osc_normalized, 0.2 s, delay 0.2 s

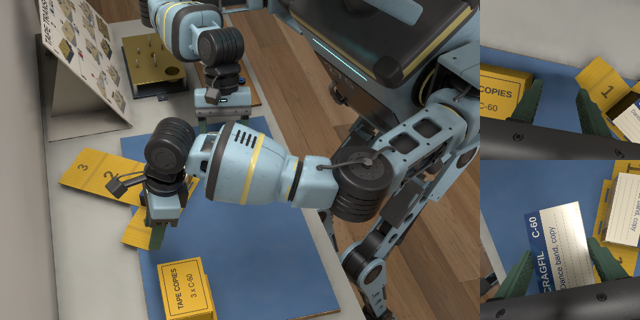R 445 -20 100, 20 35 -91, 85 -52 -1, 70. L 674 94 102, 22 -6 -97, -36 -93 -2, 45. Base. Camera 969 807 1046, -40 -58 -71, -83 56 0

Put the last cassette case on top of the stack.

[0.224, -0.050, -0.013, -0.006, -0.004, -0.194, -0.18, -0.005, -0.004, -0.003, 0.000, 0.041, -0.224, 0.18, 0.000, 0.000, 0.000]
